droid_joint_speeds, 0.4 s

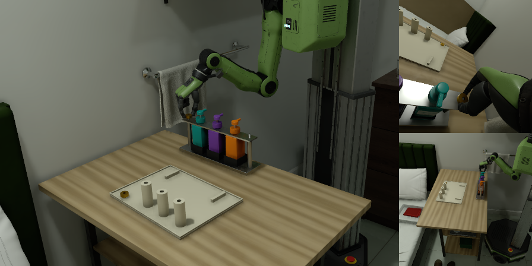R joints 3 3 124 -89 1, 466 -174 905, 0 -4 -100, 100 -2 0, 11, tips 16 29 124, 16 64 126, 7 45 63, -10 43 56. Torso joints 751. Base. Camera 1099 1277 1505, -39 -83 -40, -90 44 -5

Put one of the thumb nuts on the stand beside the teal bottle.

[0.00, 0.00, 0.00, 0.00, 0.00, 0.82, -0.001, -0.036, 0.006, -0.003, 0.037, 0.008, 0.000, 0.000, 0.000, 0.000, 0.000, 0.000, 0.000, 0.000, 0.000, 0.000]
